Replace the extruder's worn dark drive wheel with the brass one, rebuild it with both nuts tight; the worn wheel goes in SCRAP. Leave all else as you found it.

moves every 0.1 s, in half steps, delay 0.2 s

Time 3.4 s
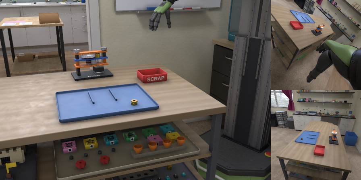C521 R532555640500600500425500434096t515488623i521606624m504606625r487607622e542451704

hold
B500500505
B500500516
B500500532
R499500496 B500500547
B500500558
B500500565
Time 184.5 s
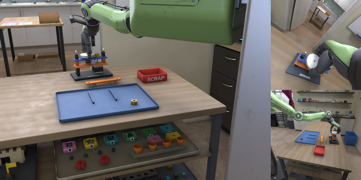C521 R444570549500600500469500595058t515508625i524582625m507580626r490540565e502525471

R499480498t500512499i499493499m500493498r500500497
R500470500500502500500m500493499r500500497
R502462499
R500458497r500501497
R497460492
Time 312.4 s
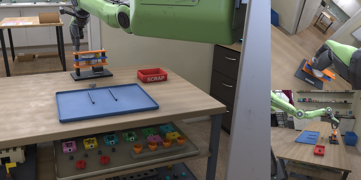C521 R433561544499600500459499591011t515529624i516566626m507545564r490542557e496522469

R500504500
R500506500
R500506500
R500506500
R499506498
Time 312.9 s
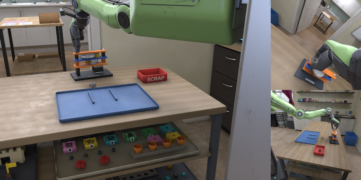C521 R433563544499600500459499591011t515529624i516566626m507545564r490542557e496522469

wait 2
R500502500
hold
Rt501508498i501492498
Rt501507498i501494498
Rt500505499i500496499
Rt500502500i500499500
Rt500499500i500501500
Rt500498500i500502500
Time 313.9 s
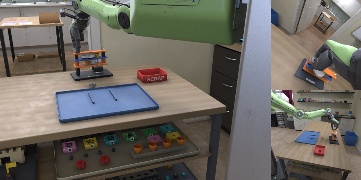C521 R434563544499600500459499591012t515528625i515566626m507545564r490542557e496522469

Rt500496500i500503500
Rt500495500i500504500
Rt500495500i500504500m500499504r500499504
Rm500499507r500499505
Rm500499507r500499506
Rm500500505r500499505
R497500500500496497500m500500503
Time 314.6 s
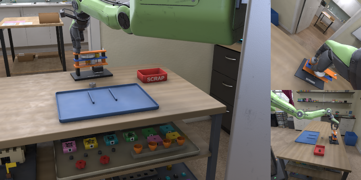C521 R434564544499600500459500591020t515522624i515571626m507544569r490541561e496522469

R493500500497480482500
R490498500493462470500m500500501r500500501
R489496496501446464500
R493500490518430464500
R497502490535422466500t501506500i500494500m500500501
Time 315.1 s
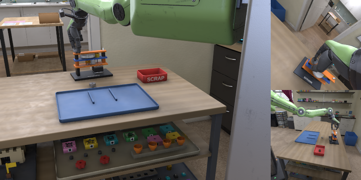C521 R433563544515599499442509581021t515522624i515572626m507544573r490540565e489511471

R500504487547420470500
R502504489551426474500t500505500i499494500
R502506489552438479500t500504500i500496500
R503504490540456487500t500504499i501494498m500500499
R504502495521478494500t501509498i502490497m500500497r500500498
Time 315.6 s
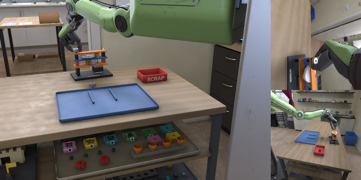C521 R432564543527585546407511534013t515527625i515567626m507544574r490540566e495526465

R501500502496504501500t501513496i502485495r500500497
R498498507473528508500m500500497
R496494508458546514500t500512496i502484495m500500497r500500497
R498494511452558519500i502485496m500500497r500500497
R501494512454568525500t501514496i502486496m500500497
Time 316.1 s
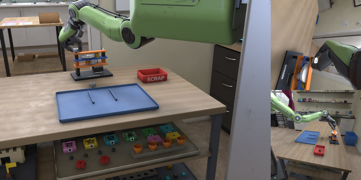C521 R432564543524579557404512525010t516529624i515565625m507544571r490540563e498530464

R503494510457576530500m500500497r500501497
R506496508462584536500
R508498507469588538500m500500497r500501497
R509498506476590541500
R511498502484590542500t503514496m500500497r500501498
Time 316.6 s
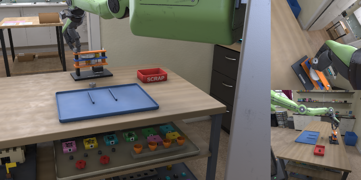C521 R432564544519598502436511576011t514528624i515564625m507544567r490541559e489510471

R512500499492584546500
R510502497497576550500
R511502494503564550500t503515496m499501499r500501499
R511504494506552551500
R506502495506534541500t501507498i501494498
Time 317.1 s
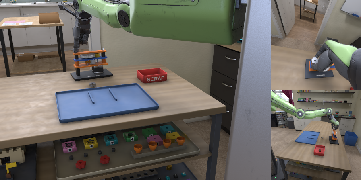C521 R433564544466594493510511599011t514528624i515564625m507544563r490542556e501527468

R503500498504516522500t499500500i500501500m501499501r500499501
R497500500500494493500t499499500i500501500
R491496504493470460500t500498500i500503500
R486496505492446443500t500497500i500504500
R485496504496426441500t500497500i500504500
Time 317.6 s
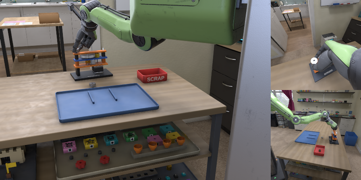C521 R434564544451587502523511597014t514526624i515566625m507544563r490542556e502529468

R488496501504412442500t500497500m500500501r500500501
R492496499513404448500i500502500m499500505r500499505
R492500493522400453500m499500506r500499505
R493500490531400454500m499500506r500499506
R494502489539404458500t501505500i500496500m500500507r500499506
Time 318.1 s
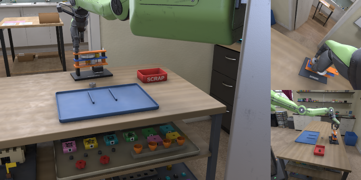C521 R433563544508599491454511588020t514522624i515570625m507543566r490541559e489510472

R499506488548412464500i500496500m500500505r500499504
R500506487553420470500
R503506488555432476500t500504500i500496500
R503504490544452485500t500504500
R502504493524476492500t500501500i500501500
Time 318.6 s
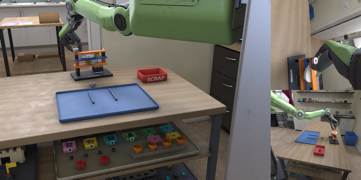C521 R432564543526583550405511531014t515527624i515568625m506543574r490540566e497530464

R500502497509492498500t500504499i501495499m500500499
R500500500t501509497i502489497m500500497r500500497
Rt501513496i502486496
Rm500500497r500500497
Ri502486496m500500497r500500497
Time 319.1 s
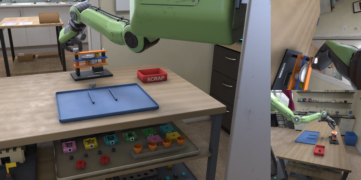C521 R433564543520572566402512516011t515529624i516566625m506543573r490540565e501535462

R498498501490510503500t501512497m500500497
R498496507470528507500m500500497r500500497
R497496510457546512500m500500497r500501497
R498496511452558519500
R501496512454568525500t501514496i501488497m500500497r500501498
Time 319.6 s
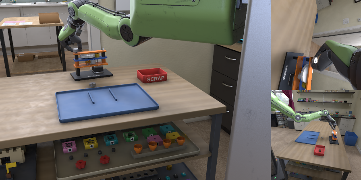C521 R432564543525582552405512529010t515529624i516565625m507544568r490540560e498530464

R503496510457576530500
R504498509462584536500t502514496m500501497r500501498
R509498508469588538500
R509500506477590540500
R510500503484590542500
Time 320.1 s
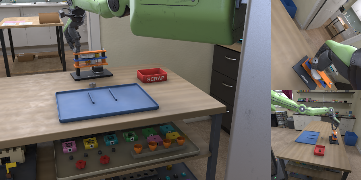C521 R433563544512599494448512585011t515529624i516565625m507544563r490542556e489509472

R510502500492584546500
R510502497497578550500
R510502497503566550500
R509504496508550551500
R506504495508534541500t501507498i500494498
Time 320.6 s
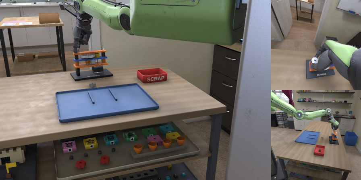C521 R433564544465594493511511599011t515529624i516565625m507545563r490542556e497523470

R503502498504516522500t500501500i500501500
R498500501500494493500t500499500i500502500
R491498504493470460500t500498500i500503500
R486496505490446443500t500497500i500504500
R486496505494426439500t500497500
